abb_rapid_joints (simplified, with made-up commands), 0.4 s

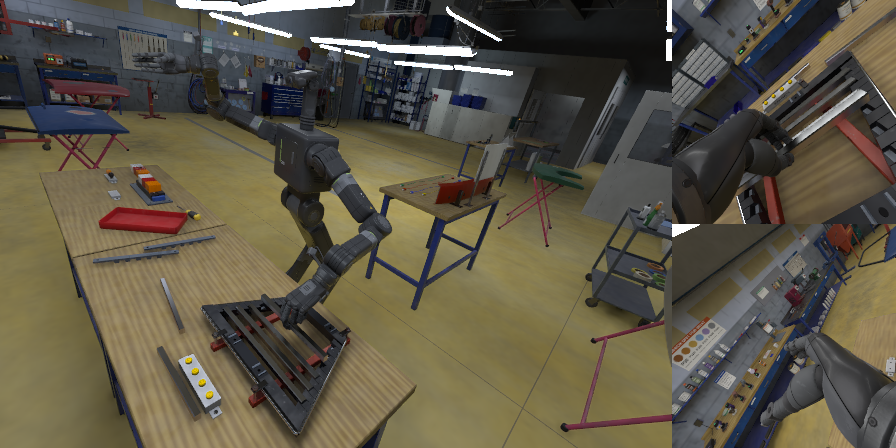R joints 106 48 -59 104 -142 84 -42, 553 -241 1531, 87 47 -11, 47 -88 -1, 96, tips 15 -12 123, 21 106 124, 4 106 125, -13 107 122, -28 104 102. L joints -24 55 38 85 74 -54 -25, 345 637 935, 12 0 -99, -99 -9 -12, 11, tips 15 -37 125, 22 -64 126, 3 -62 126, -10 -40 66, -21 -39 60. Torso joints 392. Base. Camera 716 1221 1587, -57 -71 -43, -81 56 15
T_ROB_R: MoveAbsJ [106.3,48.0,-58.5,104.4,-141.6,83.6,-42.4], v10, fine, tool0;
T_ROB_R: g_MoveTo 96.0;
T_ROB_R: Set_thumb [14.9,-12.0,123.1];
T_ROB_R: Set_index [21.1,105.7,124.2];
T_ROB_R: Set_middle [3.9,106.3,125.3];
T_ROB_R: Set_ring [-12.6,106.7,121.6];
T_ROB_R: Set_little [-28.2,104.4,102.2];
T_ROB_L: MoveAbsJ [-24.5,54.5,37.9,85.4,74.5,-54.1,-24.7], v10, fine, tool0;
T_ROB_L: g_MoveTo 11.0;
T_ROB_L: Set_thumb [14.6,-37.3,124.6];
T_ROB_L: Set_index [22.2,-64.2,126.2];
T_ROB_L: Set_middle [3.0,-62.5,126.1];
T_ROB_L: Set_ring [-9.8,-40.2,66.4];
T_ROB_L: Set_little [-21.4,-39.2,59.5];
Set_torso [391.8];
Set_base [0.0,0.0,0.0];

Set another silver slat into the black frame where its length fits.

T_ROB_L: MoveAbsJ [-24.2,54.1,37.2,85.0,74.2,-53.4,-25.1], v20, fine, tool0;
T_ROB_L: g_MoveTo 0.0;
T_ROB_L: Set_thumb [14.1,-46.6,121.7];
T_ROB_L: Set_index [22.0,-61.3,125.6];
T_ROB_L: Set_middle [3.4,-58.0,124.5];
T_ROB_L: Set_ring [-10.3,-40.2,66.4];
T_ROB_L: Set_little [-20.8,-39.2,59.7];
Set_base [-0.1,-0.1,0.0];
